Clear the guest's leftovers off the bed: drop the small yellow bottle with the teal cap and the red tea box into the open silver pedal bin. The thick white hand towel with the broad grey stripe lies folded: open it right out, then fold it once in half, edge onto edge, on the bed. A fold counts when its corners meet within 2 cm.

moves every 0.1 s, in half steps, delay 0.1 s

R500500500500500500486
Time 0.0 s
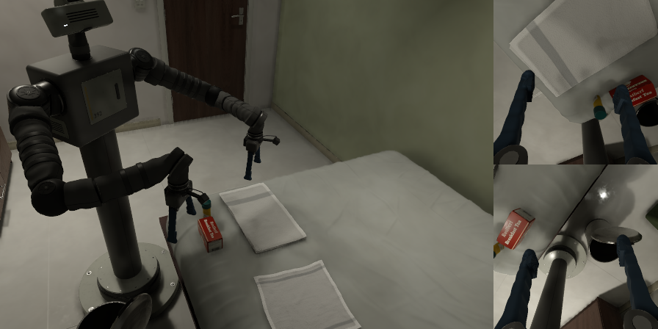C535 R451712457500600500468500405124e374653424 L512725561500600500468500405124e464668629

R504510514500506500500
R509524534500514500500
R515544561500524500500
R521560583500532500500
R524570597500538500500
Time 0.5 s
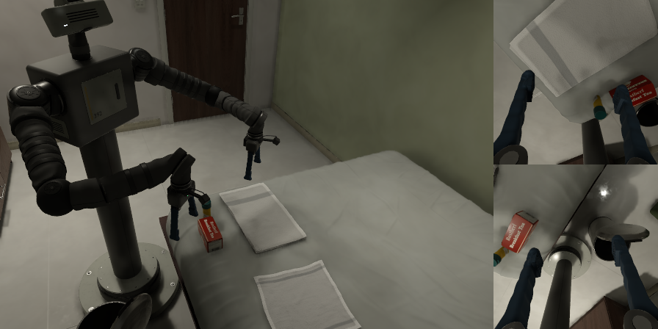C535 R453717465500600500458500409110e378656427 L512725561500600500468500405124e464668629

R525576606500542500500
R526578608500544500500e547548565
R527578609499544498500
R527578609499544498500
R527576609501542497500
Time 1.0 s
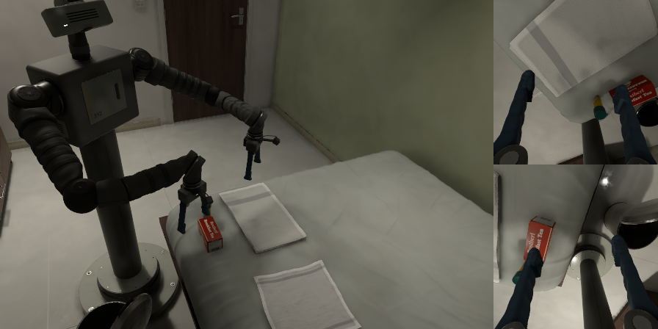C535 R457731484499600500436499423110e387663437 L512725561500600500468500405124e465668629

R526578608501542497500
R526578608501542497500
R526576608502542499500
R524572604500542500500
R521564592500536500500
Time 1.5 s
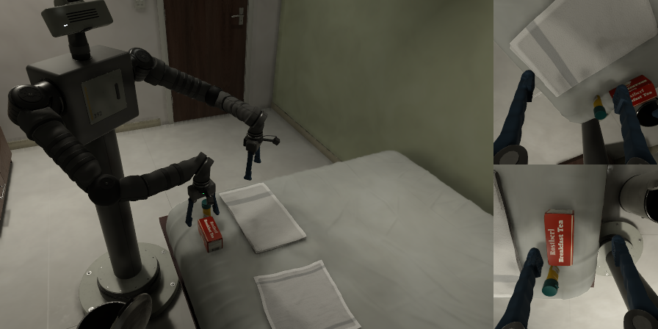C535 R463746505499600500416499445110e395671454 L512725561500600500468500405124e465668629

R518552573499530498500
R512536548501520497500
R507518528
hold
R500502504
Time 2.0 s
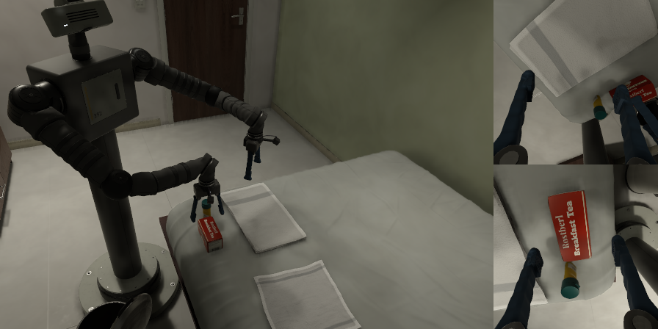C535 R465755517500600500408500460110e400676467 L512725561500600500468500405124e464668629

hold
hold
R502530496500500500490
R506560494
R508594490
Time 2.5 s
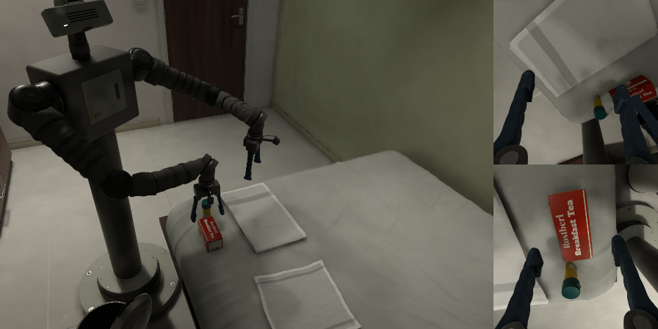C535 R466757517500600500408500460110e399676467 L512725561500600500468500405124e464668629

R509610488
R507606489499502498500
R506590490
R504558495
R502530496
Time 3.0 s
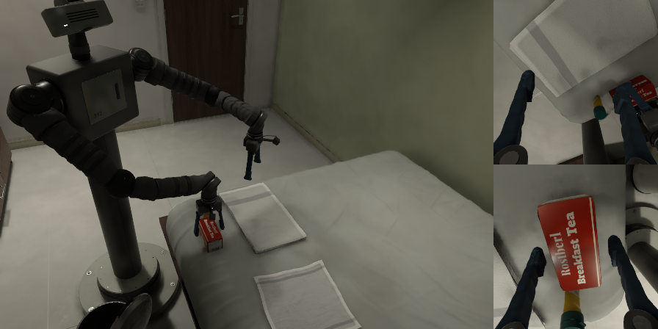C535 R467776515499600500408499461100e398683477 L512725561500600500468500405124e464668629

hold
R502502499499500498490
hold
R500500500500500500500
hold
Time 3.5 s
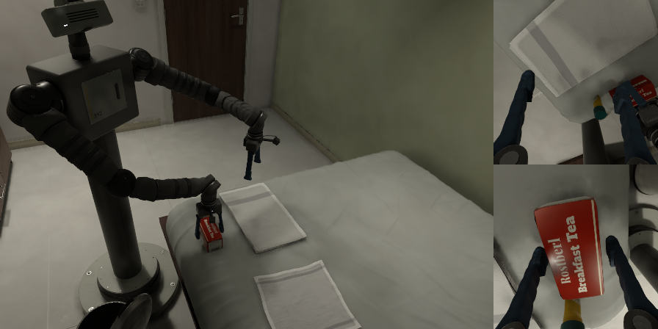C535 R467778515500600500408500461090e398684479 L512725561500600500468500405124e464668629

R500500500500500500471
hold
hold
hold
hold
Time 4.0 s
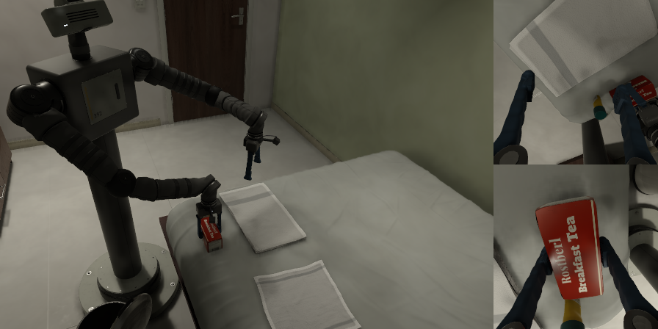C535 R467778515500600500408500461067e398684479 L512725561500600500468500405124e464668629

hold
R495466496500500500493
R490430492500500500504
R482392485
R471376478
R448384463e477464393
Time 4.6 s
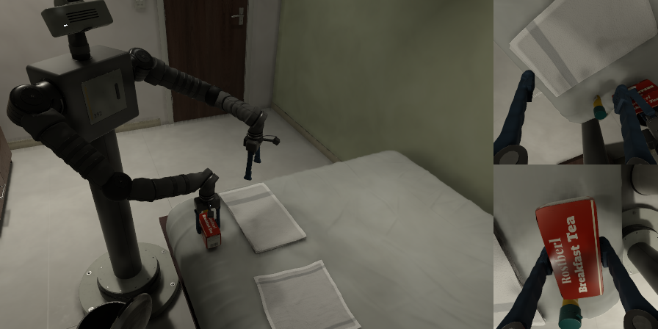C535 R466768513501600500408501461067e397682472 L512725561500600500468500405124e464668629

R425404444
R402438428
R387468418
R379488413
R377500410
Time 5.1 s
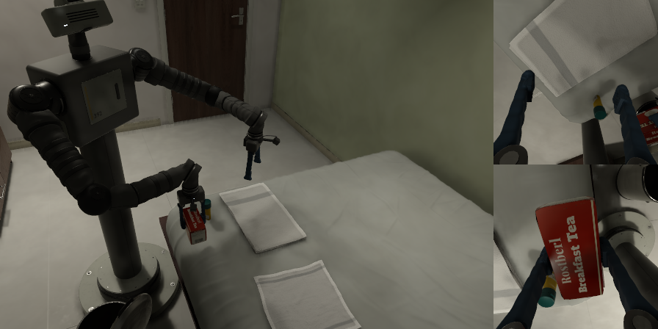C535 R450753501501600500408501461067e388677450 L512725561500600500468500405124e464668629

R377502410
R377504410
R377504410501498502500
R377504410
R377504410
